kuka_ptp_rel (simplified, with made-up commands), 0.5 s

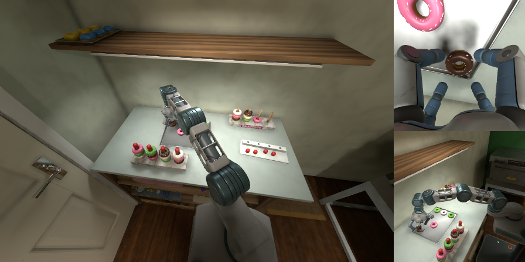R joints -34 -4 63 39 5 67 -33, 670 444 55, 18 9 -98, 39 91 15, 73, tips 0 -46 158, 46 0 158, 0 46 158, -47 0 158. Torso joints 587. Base. Camera 18 174 707, 66 9 -75, 14 -99 0

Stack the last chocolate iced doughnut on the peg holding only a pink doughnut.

PTP_REL {A1 0.08, A2 -0.04, A3 2.71, A4 -0.18, A5 -0.46, A6 -2.52, A7 0.48}
GRIP(51.2)
SET_thumb({thumb_x 0.0, thumb_y 9.3, thumb_z 0.1})
SET_index({index_x -7.7, index_y 0.0, index_z 0.2})
SET_middle({middle_x 0.0, middle_y -9.5, middle_z 0.0})
SET_ring({ring_x 7.4, ring_y 0.0, ring_z 0.0})
